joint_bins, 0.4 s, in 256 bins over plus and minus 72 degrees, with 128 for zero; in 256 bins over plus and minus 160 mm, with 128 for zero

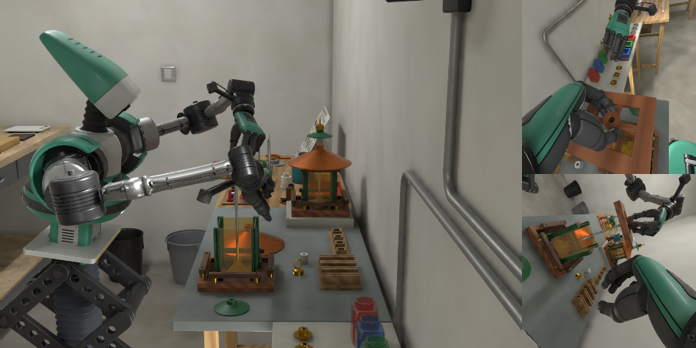R joints 113 73 -95 88 147 -74 -104, 518 -275 270, 41 35 -84, -31 92 23, 19, tips 15 30 125, 23 64 126, 6 64 125, -10 40 66, -21 40 60. L joints 108 40 -74 103 113 -69 19, 435 -13 334, -29 -22 -93, -59 81 -1, 22, tips 15 -28 124, 24 -65 125, 7 -66 125, -10 -42 56, -22 -42 51. Torso joints 224. Base. Camera 573 -1692 700, -4 97 -23, 100 4 -1

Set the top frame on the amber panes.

128 128 128 128 128 128 128 51 128 128 128 128 128 128 128 128 128 128 128 128 128 128 128 126 130 127 131 125 130 129 20 129 129 128 128 128 128 127 129 127 128 127 127 128 128 128 128 128 128 128
